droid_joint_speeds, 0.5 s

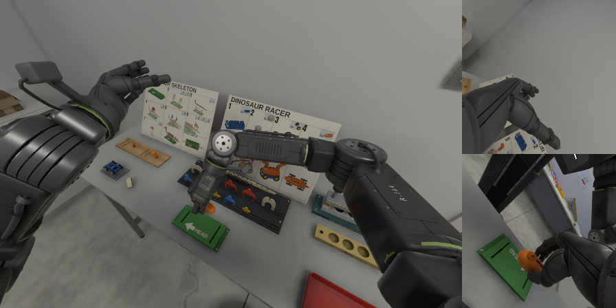R joints 77 28 -85 96 113 -71 -87, 426 11 115, 14 19 -97, -81 58 0, 23, tips 12 20 104, 19 55 105, 5 56 105, -8 36 47, -18 35 43. L joints 57 35 -34 139 17 -74 141, 493 63 468, 52 -85 11, -85 -52 2, 81, tips 13 10 103, 18 -89 104, 3 -89 105, -11 -90 102, -24 -88 86. Torso joints 701. Base. Camera 136 -15 577, 72 -14 -68, -18 -98 0

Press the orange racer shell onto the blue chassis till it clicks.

[0.00, -0.01, 0.00, -0.02, 0.00, 0.00, 0.00, 0.90, 0.000, 0.000, 0.000, 0.000, 0.000, 0.000, 0.000, 0.000, 0.000, 0.000, 0.000, 0.000, 0.000, 0.000, 0.000, -0.01, 0.01, 0.00, -0.01, 0.00, 0.01, 0.00, 0.00, 0.000, 0.000, 0.000, 0.000, 0.000, 0.000, 0.000, 0.000, 0.000, 0.000, 0.000, 0.000, 0.000, 0.000, 0.000, 0.000, 0.052, 0.076, -0.016]
